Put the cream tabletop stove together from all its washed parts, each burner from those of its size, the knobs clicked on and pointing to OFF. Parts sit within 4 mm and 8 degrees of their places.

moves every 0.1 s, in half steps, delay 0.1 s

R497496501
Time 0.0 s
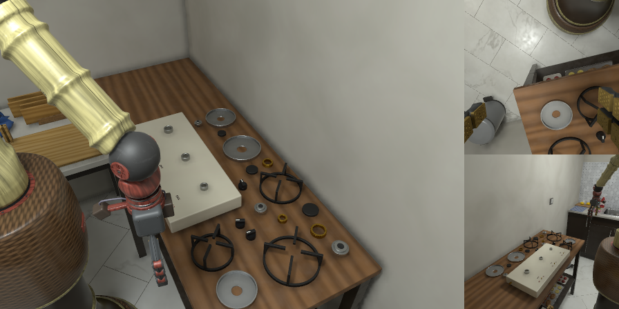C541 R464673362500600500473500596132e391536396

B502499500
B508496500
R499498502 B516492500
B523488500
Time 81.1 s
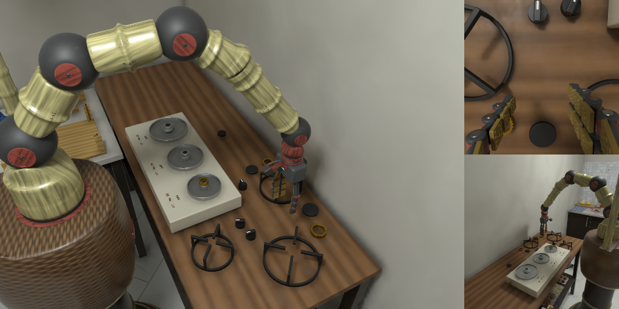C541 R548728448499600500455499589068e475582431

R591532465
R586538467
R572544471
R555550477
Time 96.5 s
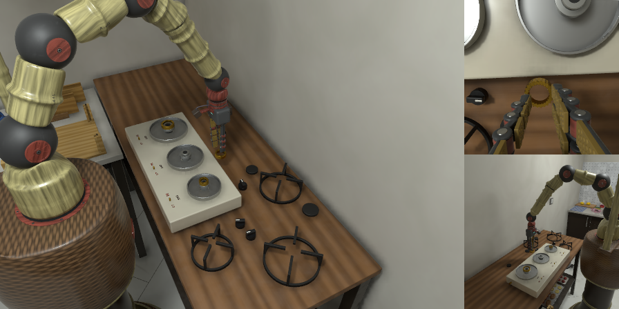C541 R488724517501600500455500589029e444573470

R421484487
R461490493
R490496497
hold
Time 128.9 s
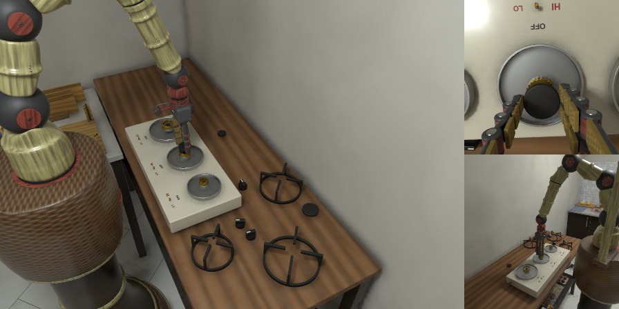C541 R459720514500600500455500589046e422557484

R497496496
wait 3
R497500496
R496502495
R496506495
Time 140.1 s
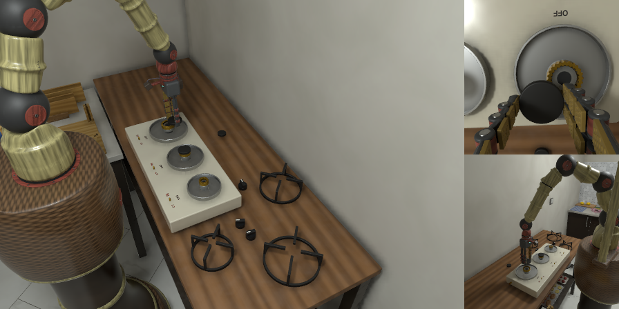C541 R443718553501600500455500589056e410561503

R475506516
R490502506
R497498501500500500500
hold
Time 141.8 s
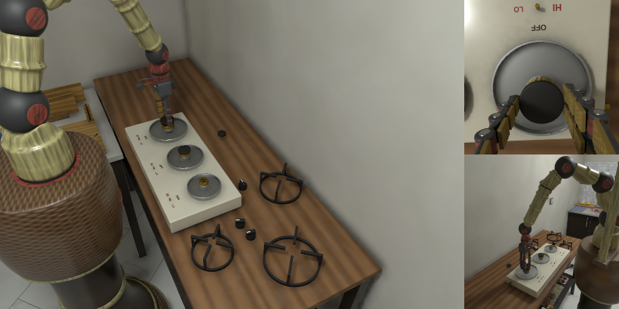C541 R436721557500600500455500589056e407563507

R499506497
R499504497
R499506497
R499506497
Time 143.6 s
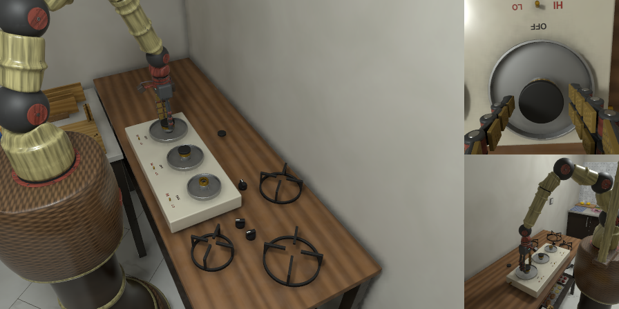C541 R436724557500600500455500589071e408565508

hold
R497492496500500500481
R497472496
R504454500
R522448505
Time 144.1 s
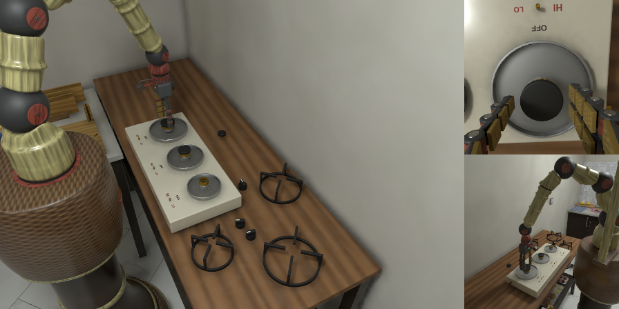C541 R436721557500600500455500589071e407564507

R544462508
R572488518
R591514524
R600532524
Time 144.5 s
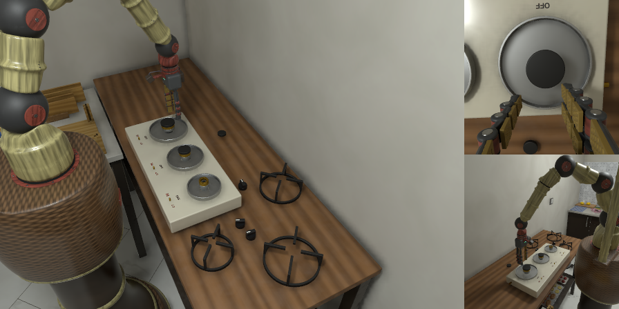C541 R448715560500600500455500589052e411562505

R597540523
R592544522
R589548521
R589552521
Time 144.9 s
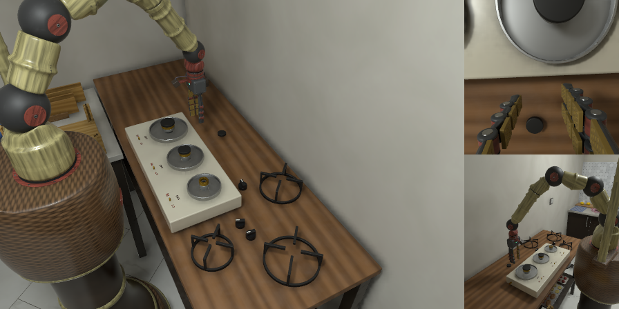C541 R470725566499600499455500589052e424575510

R584556520
R578558519
R562560515
R535556507
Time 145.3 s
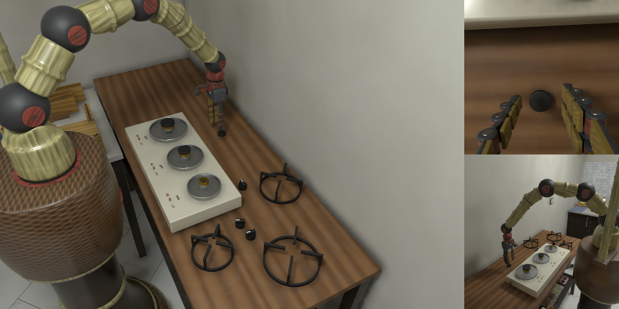C541 R488738571499600499455500589052e436592514

R511548501
R501534498
R498522499
hold
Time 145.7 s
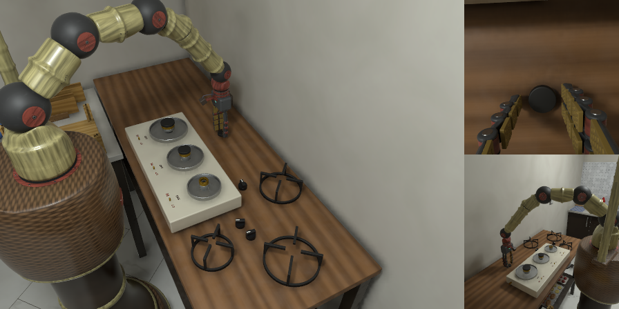C541 R491748571500600500455500589052e440603517

hold
hold
R497496496
hold
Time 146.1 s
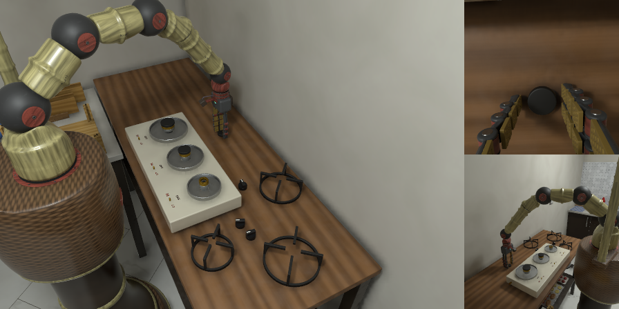C541 R491749571500600500455500589052e440604517

R499496497501502498472
hold
R497496496500500500500
hold
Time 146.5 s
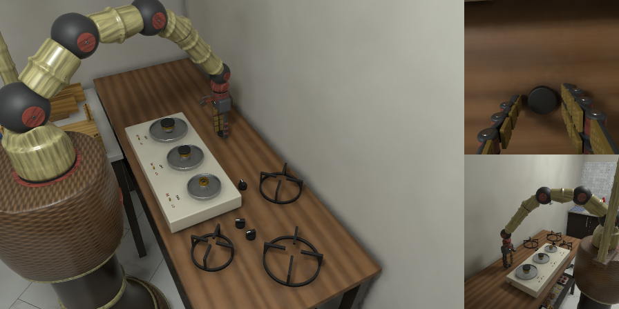C541 R491749571501600500456500590052e440604517

hold
hold
hold
hold
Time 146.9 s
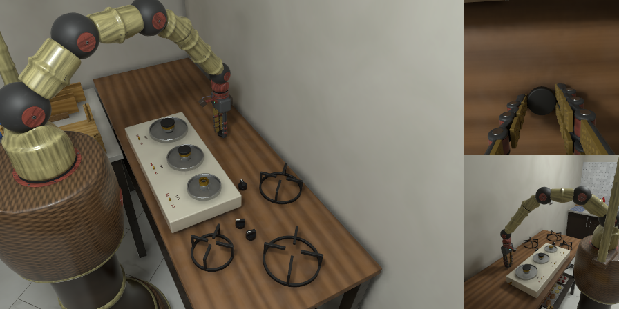C541 R491749571500600500455500589037e440604517

hold
hold
hold
R497482496
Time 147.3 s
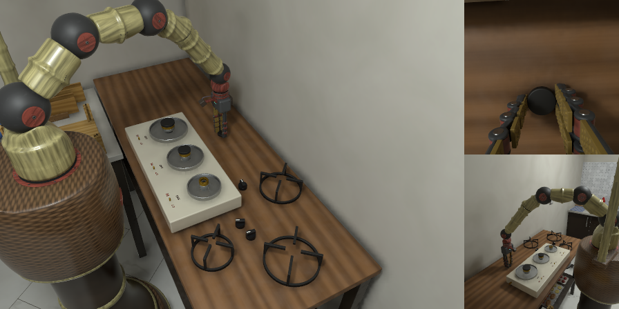C541 R491749571500600500455500589036e440604517

R498464495
R495446475
R491438445
R487442418
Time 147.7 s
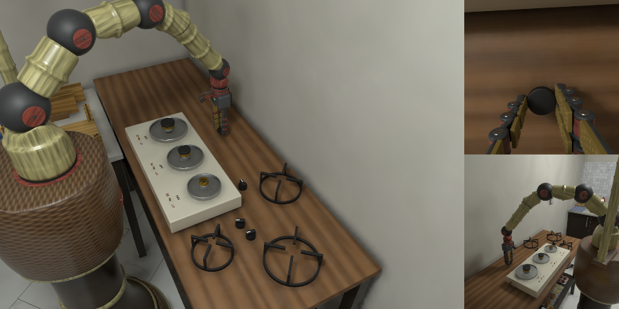C541 R490742568501600500455500589036e439598515

R488450405
R487460398
R485466397
R485470397
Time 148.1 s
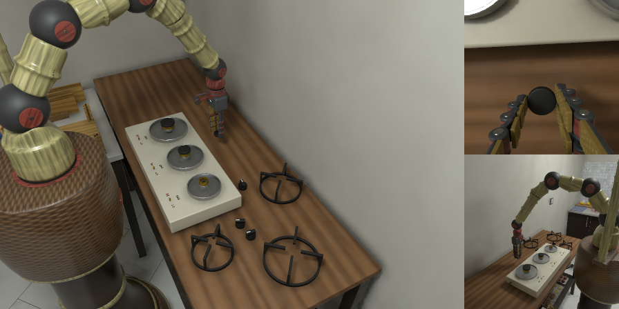C541 R488732547501600501455499589036e437583504

R485472397
R484472394
R484472394
R484472394
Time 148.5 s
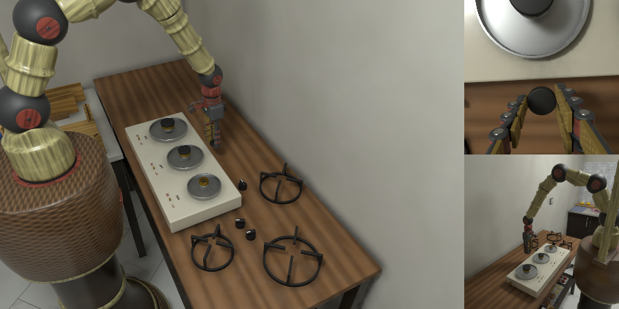C541 R485727525501600501455500589036e436572491

R486474395
R486476395
R486476395
R486476395
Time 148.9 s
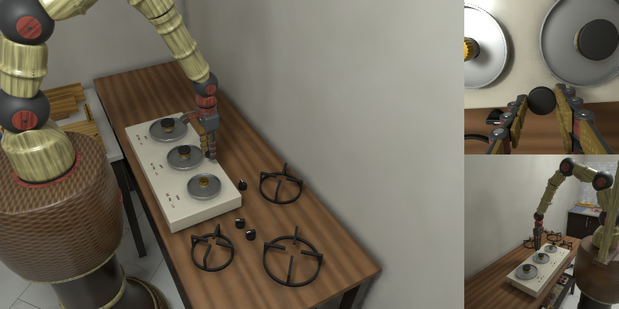C541 R482722503500600501455499589036e434563478

R484478394
R486484404
R490488417
R492496439
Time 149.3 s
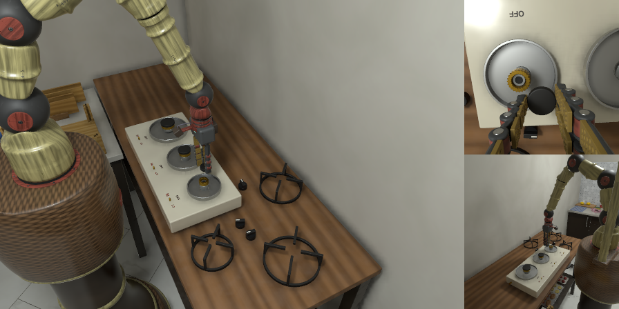C541 R479718481500600501455499589036e432557465

R494504460
R497506480
R499500493500500500500
hold
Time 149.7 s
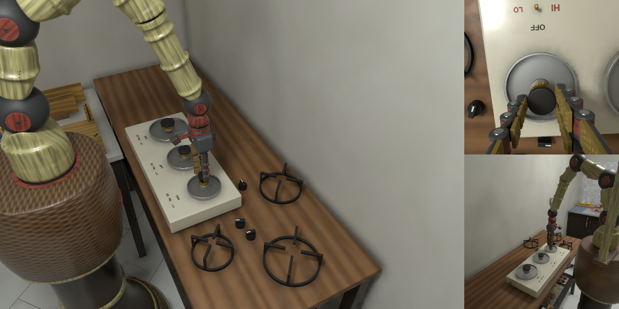C541 R479719474500600500455500589036e432556460

hold
hold
R497500496
R497504496
R497506496
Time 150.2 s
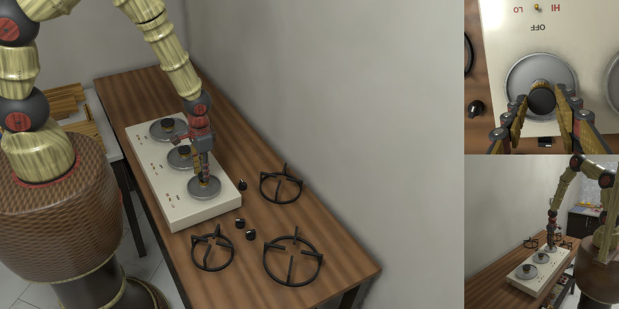C541 R478720474500600500455500589036e432556460

R499506497
R499506497
R497506496
R497506496
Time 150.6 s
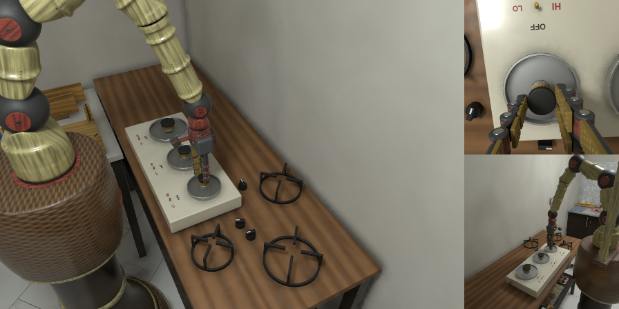C541 R478722474500600500455500589036e434558460

R499506497
R498506499
R496506498
R499496497
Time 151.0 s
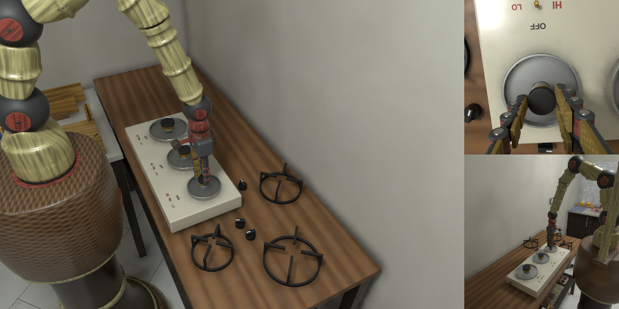C541 R478724474500600500455500589036e435559461

hold
hold
R496498498
hold
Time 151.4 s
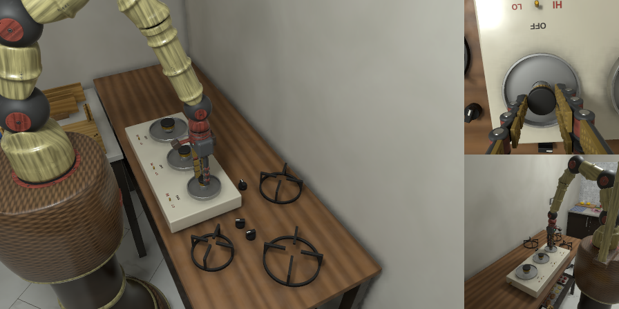C541 R479723474500600500455500589036e435559461

hold
R499496497500500500515
R499498497
hold
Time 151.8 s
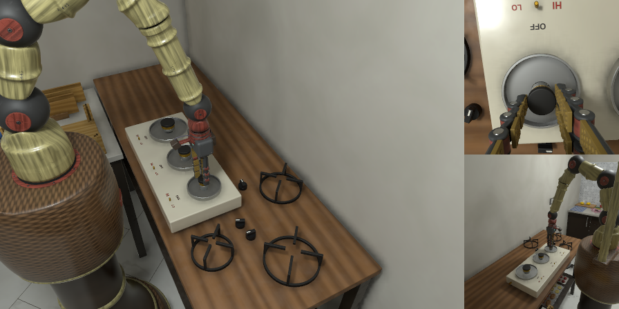C541 R478723474500600500455500589036e435559461

hold
hold
hold
hold
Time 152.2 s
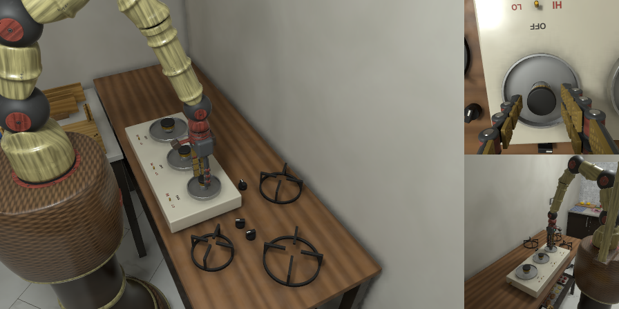C541 R478724474500600500455500589051e435559461

R497484496
R497468496500500500475
R507456490500502500500
R520456479500506500500
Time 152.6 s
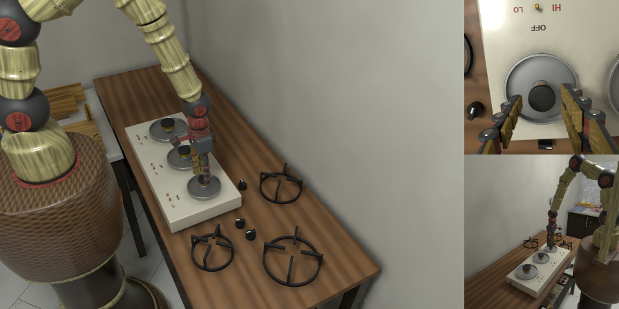C541 R478720474500600500455500590051e433557460

R541474461500516500500
R560498444500524500500
R572516434500530500500
R573528432500532500500
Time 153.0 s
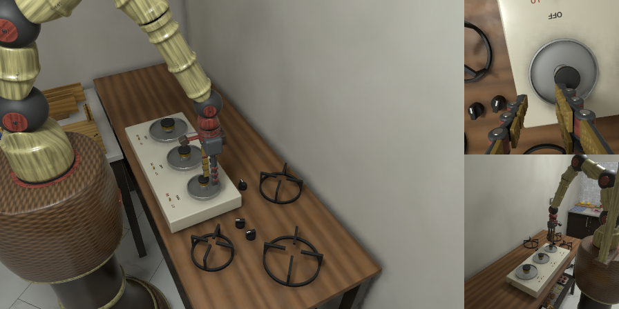C541 R489716465500600500468500595032e435556455

R569534435500532500500
R563536438498530499500
R553536447499524497500
R542536459499516497500
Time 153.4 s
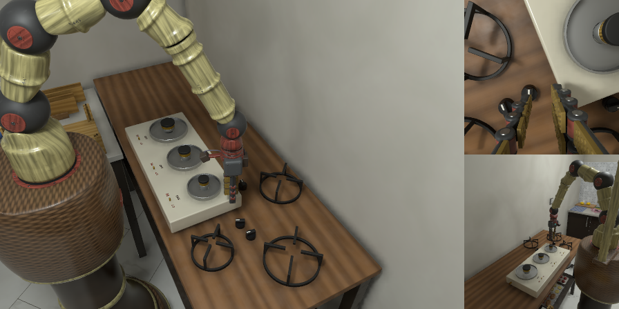C541 R504724451499600501490499600026e446565447

R526538473498508499500
R510540490498504499500
R498542499
R496542503
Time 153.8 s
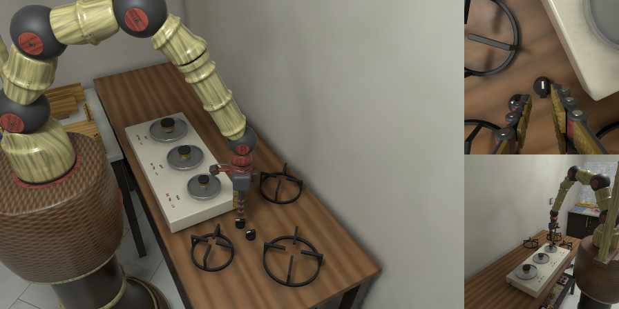C541 R509733446499600501497499600026e453574444

R497542501
R498542499
R498536499
R497526501
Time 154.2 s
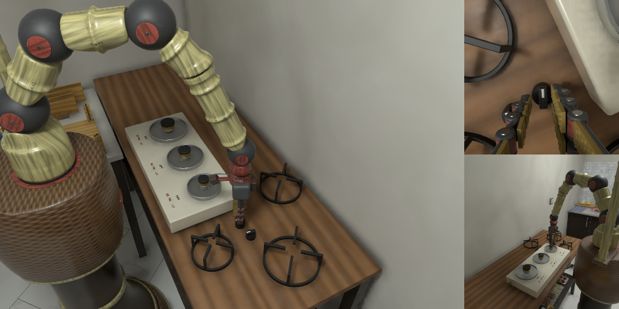C541 R509743446499600500497500600026e458581444

R497512501
hold
R498498499
hold
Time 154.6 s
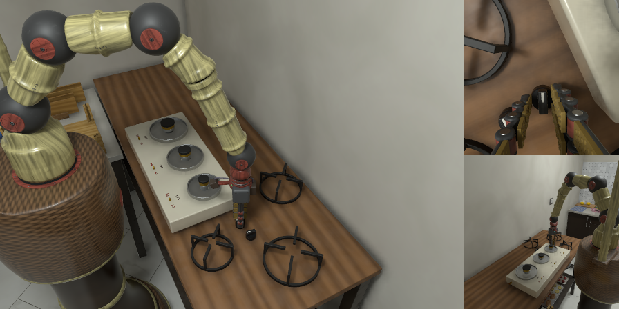C541 R509746446500600500497500600026e459584444

hold
hold
R497496501
hold
R497496501
hold
hold
R497496501500500500474
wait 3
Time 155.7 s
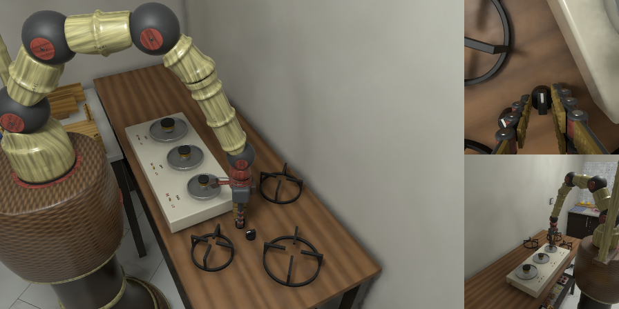C541 R509746446500600500497500600026e459584445

hold
hold
hold
hold
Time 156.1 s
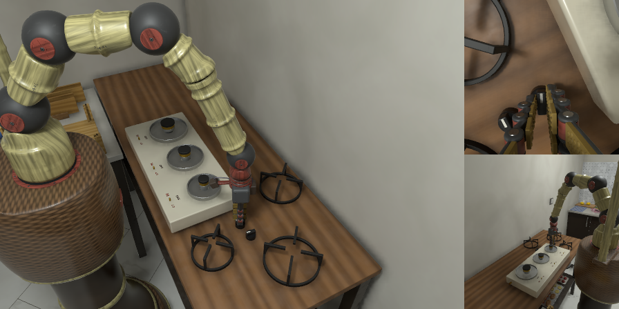C541 R509746446500600500497500600012e459584445

hold
hold
R498492499
R498476499
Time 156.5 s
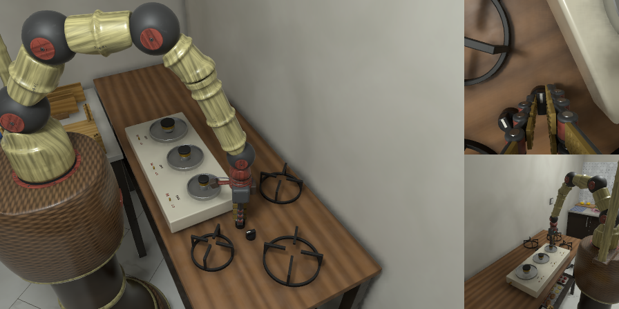C541 R509746446500600500497500600011e459584445

R497452501501498498500
R492422507500496500500
R483402514500490500500
R467400528500478500500
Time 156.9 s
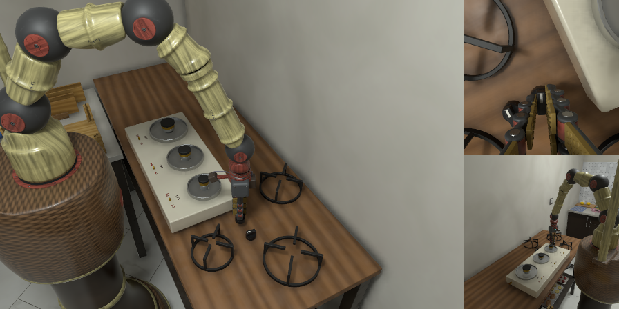C541 R508737447500600500495500600011e455576445

R453408541499466502500
R439426554499454502500
R429444564499444502500
R423464568501434503500
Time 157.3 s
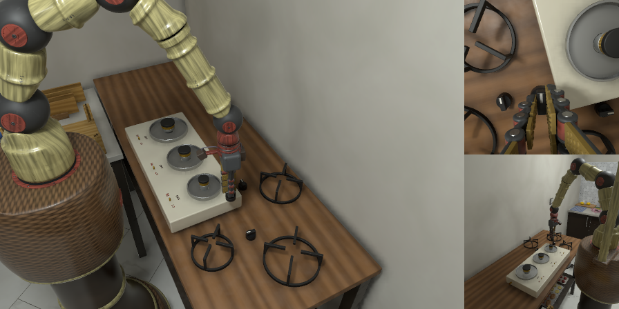C541 R499718455501600500472500596011e441560449

R425476568501428503500
R424488566502426501500
R425496564502426501500
R428500561502426501500
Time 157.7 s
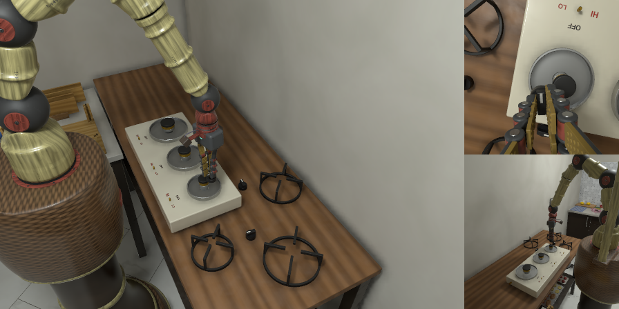C541 R483712470501600499428501570011e430553457

R432500559501426503500
R433502557501426503500
R434502555502426501500
R434500555502426501500
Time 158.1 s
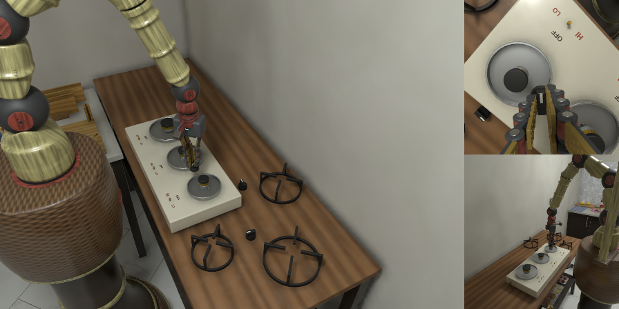C541 R468713483500600499402500522011e423551464

R435500554502428501500
R437502554502428501500
R434502555502426501500
R436500556502426501500
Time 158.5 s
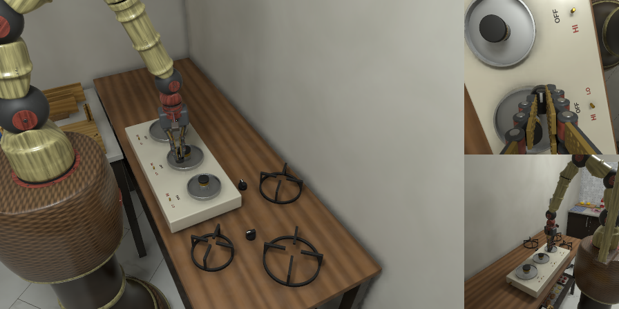C541 R455714495501600499405501469011e416550471

R434500555501426503500
R434502555501426503500
R433502557502426501500
R431500561502426501500
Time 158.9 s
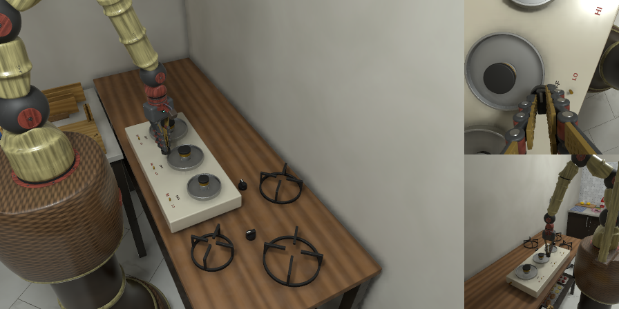C541 R441714508501600499436500424011e409549479

R428500561501426503500
R427504563501426503500
R424506566504428502500
R421508571504428502500
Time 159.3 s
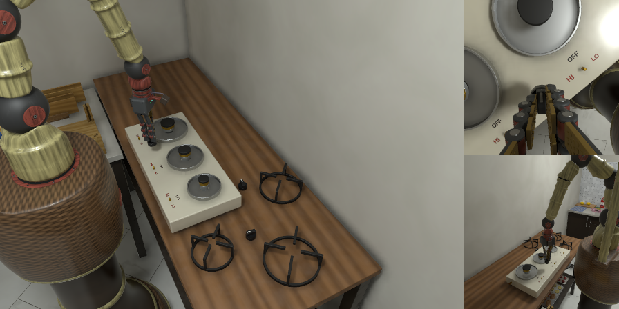C541 R426715521501600499485499401011e401550487

R420512568501432503500
R428518561501444503500
R441522550502456501500
R463524530502474501500
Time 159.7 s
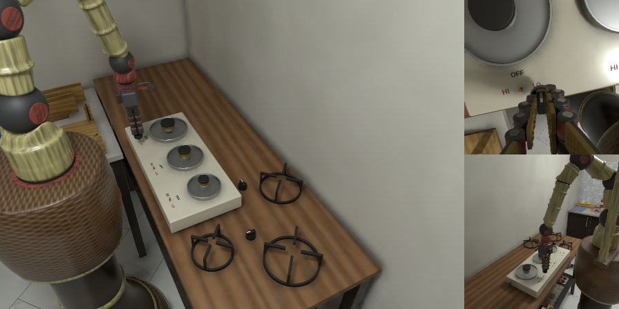C541 R409718536501600499533499405011e392553497

R481520515501488503500
R493510505
R498502499502498501500
R497498496
